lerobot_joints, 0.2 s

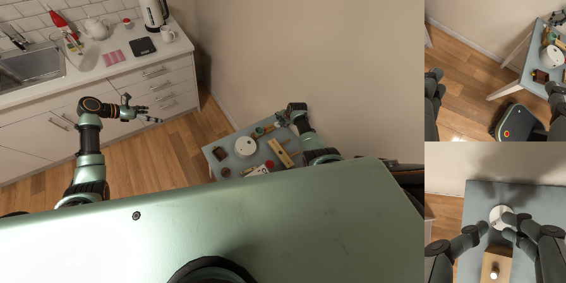R joints 18 28 55 20 -55 141, 549 -526 59, 32 -19 -93, -87 -46 -21, 16, tips 0 -17 145, 12 16 146, -12 16 146. L joints 20 21 83 66 -86 46, 575 216 253, 26 -70 -67, -75 -58 31, 126, tips 0 75 145, 12 -74 147, -12 -74 147. Torso joints 869. Base. Camera 115 -10 828, 42 -7 -90, -16 -99 0
{"right_j1.pos": 18.0, "right_j2.pos": 27.5, "right_j3.pos": 54.7, "right_j4.pos": 20.2, "right_j5.pos": -55.2, "right_j6.pos": 141.1, "right_grip.pos": 13, "right_thumb_x.pos": 0.0, "right_thumb_y.pos": -17.1, "right_thumb_z.pos": 144.8, "right_index_x.pos": 11.5, "right_index_y.pos": 15.9, "right_index_z.pos": 145.9, "right_middle_x.pos": -11.5, "right_middle_y.pos": 16.1, "right_middle_z.pos": 146.4, "left_j1.pos": 19.5, "left_j2.pos": 21.4, "left_j3.pos": 83.0, "left_j4.pos": 66.0, "left_j5.pos": -85.7, "left_j6.pos": 46.1, "left_grip.pos": 100, "left_thumb_x.pos": 0.0, "left_thumb_y.pos": 75.1, "left_thumb_z.pos": 145.4, "left_index_x.pos": 11.5, "left_index_y.pos": -74.1, "left_index_z.pos": 146.5, "left_middle_x.pos": -11.5, "left_middle_y.pos": -74.1, "left_middle_z.pos": 146.5, "t1.pos": 869.0, "forward.pos": 0.0, "left.pos": 0.0, "turn_left.pos": 0.0}

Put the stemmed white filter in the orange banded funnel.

{"right_j1.pos": 18.0, "right_j2.pos": 27.5, "right_j3.pos": 54.8, "right_j4.pos": 20.1, "right_j5.pos": -55.2, "right_j6.pos": 141.1, "right_grip.pos": 10, "right_thumb_x.pos": 0.0, "right_thumb_y.pos": -14.1, "right_thumb_z.pos": 145.8, "right_index_x.pos": 11.5, "right_index_y.pos": 12.9, "right_index_z.pos": 147.0, "right_middle_x.pos": -11.5, "right_middle_y.pos": 12.1, "right_middle_z.pos": 146.4, "left_j1.pos": 19.5, "left_j2.pos": 21.4, "left_j3.pos": 82.9, "left_j4.pos": 66.0, "left_j5.pos": -85.7, "left_j6.pos": 46.0, "left_grip.pos": 100, "left_thumb_x.pos": 0.0, "left_thumb_y.pos": 75.2, "left_thumb_z.pos": 145.4, "left_index_x.pos": 11.5, "left_index_y.pos": -74.1, "left_index_z.pos": 146.5, "left_middle_x.pos": -11.5, "left_middle_y.pos": -74.1, "left_middle_z.pos": 146.5, "t1.pos": 869.0, "forward.pos": 0.1, "left.pos": 0.0, "turn_left.pos": 0.0}
